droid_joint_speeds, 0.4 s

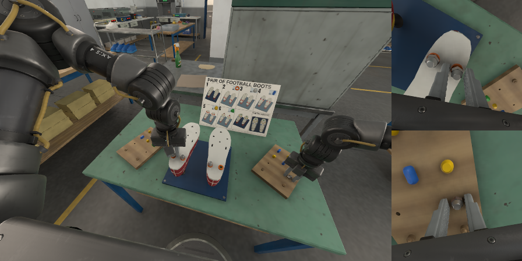R joints 101 49 -123 110 -65 -1 9, 468 -364 31, 0 0 -100, -65 -76 0, 25. L joints 119 21 -114 129 -63 13 -157, 410 150 169, 0 0 -100, -14 99 0, 24. Torso joints 675. Base. Camera 131 13 594, 70 12 -71, 16 -99 0

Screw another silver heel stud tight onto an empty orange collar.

[0.00, 0.00, 0.00, 0.00, 0.00, 0.00, 0.00, 0.77, 0.01, 0.00, 0.00, 0.00, 0.01, 0.01, 0.77, 0.78, -0.001, 0.000, 0.000, 0.000]
